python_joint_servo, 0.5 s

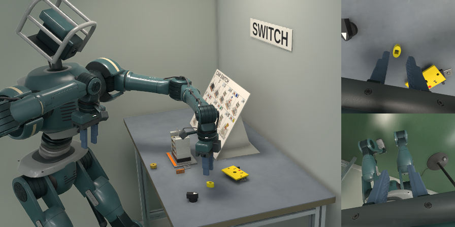R joints 111 41 -89 128 -59 93 -92, 276 -120 1023, -17 -1 -99, 0 -100 1, 33. L joints 82 24 -84 68 82 -90 54, 568 148 867, -1 0 -100, -18 98 0, 31. Torso joints 347. Base. Camera 1269 -997 1586, -56 75 -35, 82 57 -7
right.servo_j([1.937, 0.715, -1.553, 2.236, -1.024, 1.615, -1.606])
right.gripper.move(0.033)
left.servo_j([1.423, 0.425, -1.467, 1.184, 1.436, -1.569, 0.934])
left.gripper.move(0.031)
torso.move(0.347)
base.move(0.000, 0.000, 0.000)

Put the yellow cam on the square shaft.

right.servo_j([1.936, 0.716, -1.553, 2.236, -1.024, 1.614, -1.607])
left.servo_j([1.393, 0.411, -1.470, 1.146, 1.413, -1.526, 0.896])
